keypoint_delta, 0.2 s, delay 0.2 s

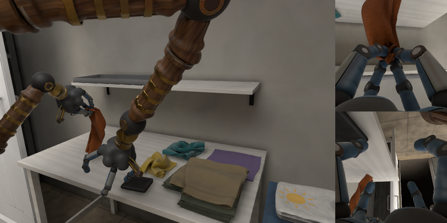R -241 435 764, -45 82 35, -89 -40 -20, 130, tips 0 -75 179, 75 0 179, 0 75 179, -75 0 179. L -404 254 1080, 27 57 78, -80 58 -15, 11, tips 0 16 179, 20 0 179, 4 -14 181, -8 0 183. Base. Camera 545, -1 25 97, 100 3 0

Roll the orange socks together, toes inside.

R500500500504502501495498499t500500500i500500500m500500500r500500500 L497499463510495500493507497t500484491i476499486m496528482r531500481 B500500500
